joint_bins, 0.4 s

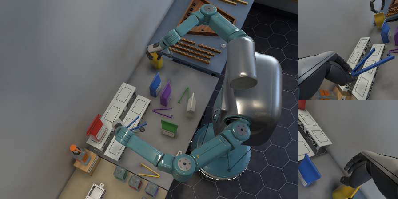R joints 90 50 -77 111 57 -80 61, 540 -214 240, 0 0 -100, 100 0 0, 22, tips 15 28 124, 21 65 125, 4 65 125. L joints 113 50 -104 74 115 -57 -23, 601 288 280, -3 -2 -100, -74 67 1, 6, tips 16 -34 125, 20 -59 126, 5 -51 123. Torso joints 315. Base. Camera 276 738 1641, 15 -43 -89, -97 -21 -6

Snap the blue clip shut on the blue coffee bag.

128 128 128 128 128 128 128 90 128 121 128 128 136 128 128 135 128 128 127 127 131 126 130 133 0 127 129 128 128 128 128 128 128 128 128 128 128 128
